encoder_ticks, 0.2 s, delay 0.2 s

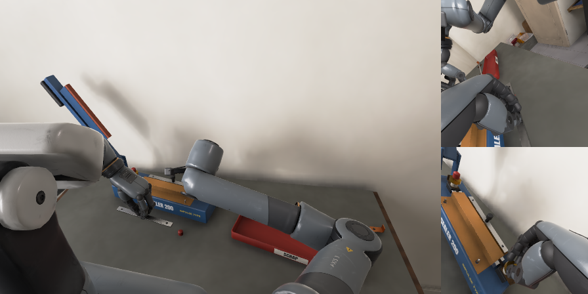R joints 61 44 -57 122 42 -84 65, 543 12 119, 5 2 -100, 95 30 5, 4, tips 15 35 122, 24 56 124, 6 55 122, -14 43 57. L joints 22 57 -9 125 102 -90 -43, 438 170 83, 0 -5 -100, 12 99 -5, 0, tips 17 -44 122, 25 -62 124, 6 -57 123, -14 -43 56. Torso joints 535. Camera -59 -194 673, 82 19 -55, 22 -98 -2
2743,2550,1400,3431,2524,1090,2789,4,15,35,122,24,56,124,6,55,122,-14,43,57,2301,2695,1947,3470,3209,1019,1555,0,17,-44,122,25,-62,124,6,-57,123,-14,-43,56,535

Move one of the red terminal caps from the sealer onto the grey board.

2735,2547,1388,3420,2512,1103,2788,0,17,39,121,24,57,124,6,57,123,-14,42,58,2130,2721,1997,3563,3183,1065,1512,0,18,-51,119,24,-54,122,6,-57,122,-14,-43,56,534
